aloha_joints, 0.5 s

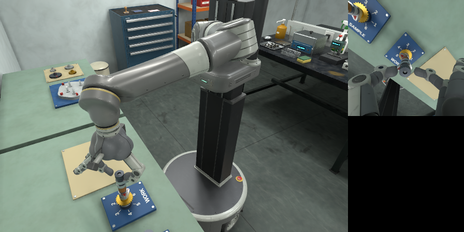R joints -59 74 -75 82 43 94 14, 664 213 1002, 0 0 -100, 49 -87 0, 37, tips 0 -31 158, 30 123 158, 0 29 160, -30 124 157. Torso joints 861. Base. Camera 848 678 1551, -54 -62 -58, -75 66 -1
[-1.029, 1.287, -1.311, 1.423, 0.750, 1.638, 0.242, 0.25, 0.000, -0.031, 0.158, 0.030, 0.123, 0.158, 0.000, 0.029, 0.160, -0.030, 0.124, 0.157, 0.861, 0.000, 0.000, 0.000]

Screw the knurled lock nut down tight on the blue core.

[-0.969, 1.135, -1.100, 1.422, 0.616, 1.445, -0.636, 0.25, 0.000, -0.031, 0.158, 0.030, 0.126, 0.157, 0.000, 0.029, 0.160, -0.030, 0.124, 0.157, 0.863, 0.000, 0.000, 0.000]
